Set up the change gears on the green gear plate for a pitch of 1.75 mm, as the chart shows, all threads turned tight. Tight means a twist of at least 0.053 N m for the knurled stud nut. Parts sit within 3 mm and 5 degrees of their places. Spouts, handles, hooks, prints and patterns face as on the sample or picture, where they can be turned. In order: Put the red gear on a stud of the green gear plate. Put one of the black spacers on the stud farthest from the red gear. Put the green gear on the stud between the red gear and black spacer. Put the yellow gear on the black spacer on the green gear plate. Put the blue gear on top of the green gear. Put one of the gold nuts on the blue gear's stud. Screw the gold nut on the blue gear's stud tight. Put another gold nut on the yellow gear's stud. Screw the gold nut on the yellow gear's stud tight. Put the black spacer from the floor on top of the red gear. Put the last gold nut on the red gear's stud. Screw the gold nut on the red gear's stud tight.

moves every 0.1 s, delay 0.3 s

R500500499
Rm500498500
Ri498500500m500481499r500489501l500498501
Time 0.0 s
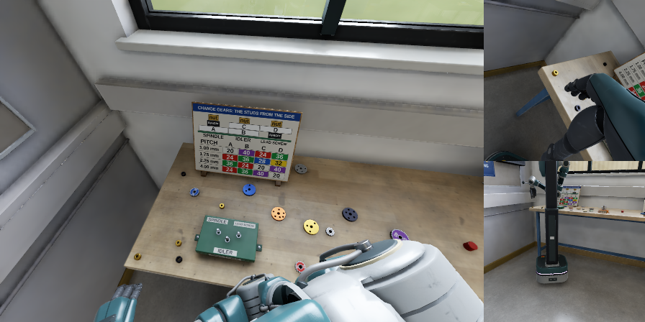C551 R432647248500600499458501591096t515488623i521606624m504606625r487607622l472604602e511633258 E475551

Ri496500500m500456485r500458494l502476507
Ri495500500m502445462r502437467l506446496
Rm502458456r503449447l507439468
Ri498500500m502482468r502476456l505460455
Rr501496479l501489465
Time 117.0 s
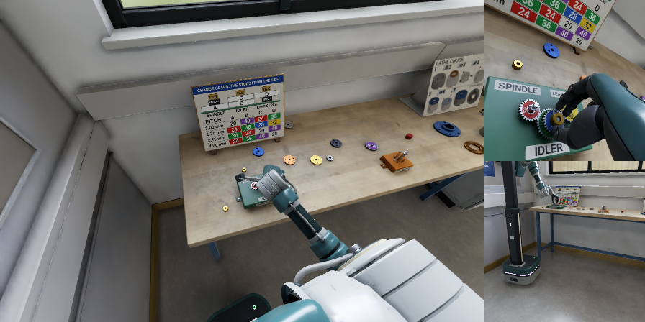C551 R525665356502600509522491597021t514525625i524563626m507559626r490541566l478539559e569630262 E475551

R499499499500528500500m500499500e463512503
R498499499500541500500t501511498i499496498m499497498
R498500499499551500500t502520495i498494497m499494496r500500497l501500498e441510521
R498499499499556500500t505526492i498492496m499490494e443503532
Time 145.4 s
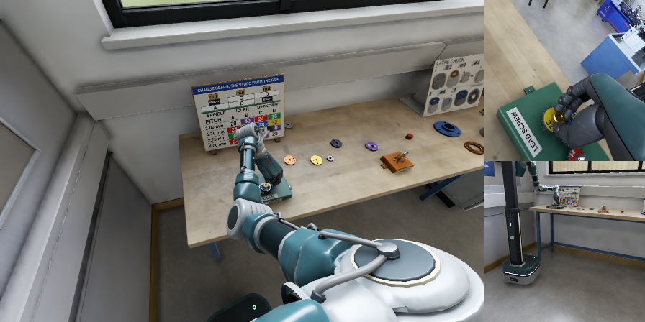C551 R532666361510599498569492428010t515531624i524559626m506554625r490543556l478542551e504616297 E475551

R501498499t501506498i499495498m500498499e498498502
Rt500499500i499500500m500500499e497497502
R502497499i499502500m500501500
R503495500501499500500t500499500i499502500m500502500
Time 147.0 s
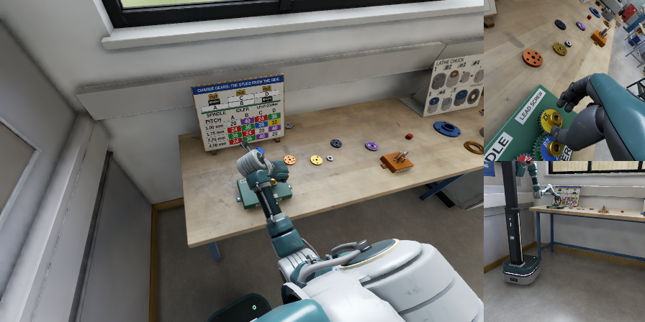C551 R533664361505600508587491548029t515524624i524568626m506569625r490540563l478540557e539635269 E475551

R502499501501447501500l500500501e578466502
R502499501501448501500
R502498501501451500500
R501498501500455500500
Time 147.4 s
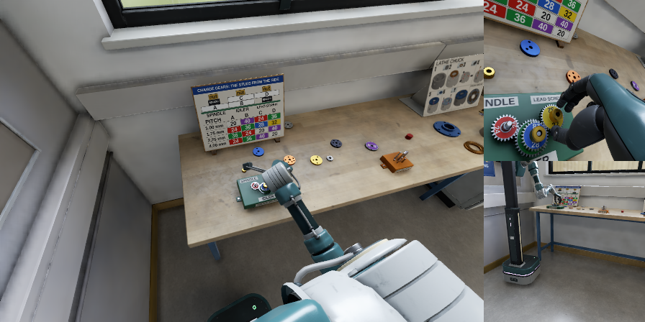C551 R532664361499600509528491595029t515525624i524568626m506569625r490540566l479540559e566631261 E475551

R501498502500459501500
R501498503500464501500m500499500
R502497503501466501500e514462533
R503497502501466501500
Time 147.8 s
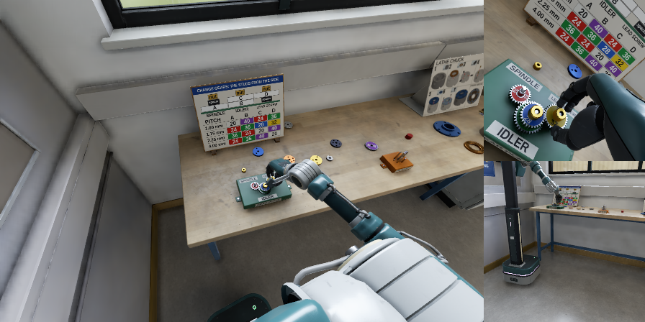C551 R531664360494600506457492590029t515525624i524569626m506569625r490540566l478540559e594611270 E475551

R501497502501465501500
R499497501501463500500
R497498500501458501500
R498498500501452501500
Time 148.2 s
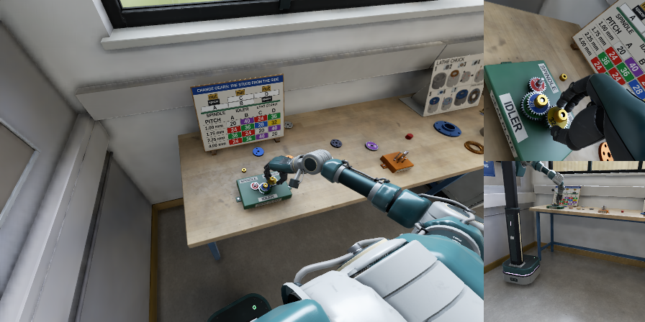C551 R532664361492600502418492556029t515525624i524569626m506569625r490540566l478540559e601594284 E475551

R498498500501448500500
R498498500501447500500
R498498499500447500500e455496544
R498499499501446499500
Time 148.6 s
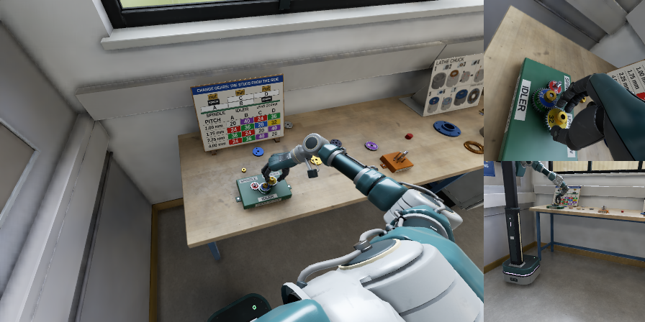C551 R532664361491600498400491499029t515525624i524569626m506568625r490540566l478540559e591599294 E475551

R499499500501446499500
R499500499501447499500
R499500499501447499500e463488524
R499501499501447499500e472481522
